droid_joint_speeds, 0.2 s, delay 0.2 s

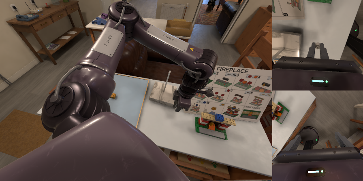R joints -23 141 34 102 -77 42 138, 471 -303 353, 3 -2 -100, -10 -100 1, 110. L joints 108 41 -116 110 -73 8 105, 447 177 131, -1 0 -100, -79 -62 0, 14. Torso joints 769. Base. Head 54 50. Camera 101 61 635, 37 51 -77, 81 -59 0

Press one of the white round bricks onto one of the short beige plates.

[0.00, -0.01, 0.00, 0.02, 0.01, -0.02, 0.02, 0.00, -0.13, -0.74, 0.06, -0.95, -0.02, 0.30, -0.16, 1.00, 0.007, 0.000, 0.000, 0.00, 0.00, 0.00]
